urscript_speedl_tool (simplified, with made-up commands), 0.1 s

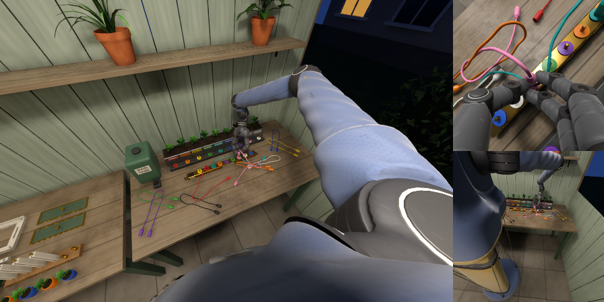R 96 811 710, -5 84 -53, -89 20 41, 0, tips 0 -10 175, 15 19 180, -15 2 174. Base. Camera 1735, 0 75 66, 100 0 0

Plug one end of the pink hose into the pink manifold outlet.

speedl(in_tool([-0.003, -0.002, 0.007, 0.02, 0.10, -0.12]), a=5)
rq_move(255)
set_thumb([0.000, 0.028, -0.010])
set_index([0.000, -0.024, -0.007])
set_middle([0.000, -0.026, -0.008])
set_base([0.000, 0.000, 0.00])
